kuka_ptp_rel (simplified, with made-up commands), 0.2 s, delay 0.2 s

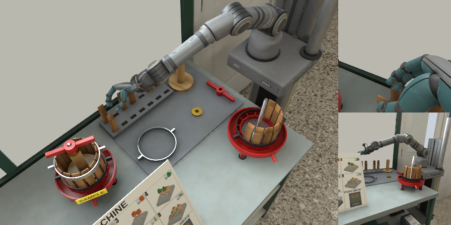R joints -1 54 -18 59 143 -26 -57, 734 -165 167, 69 8 -72, 11 -99 0, 27, tips 13 20 104, 20 59 105, 5 59 105. Torso joints 576. Base. Camera 1014 494 1024, -37 -46 -80, -73 69 -6

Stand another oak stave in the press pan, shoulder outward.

PTP_REL {A1 0.10, A2 0.17, A3 0.26, A4 -0.40, A5 0.04, A6 -0.33, A7 0.23}
GRIP(26.3)
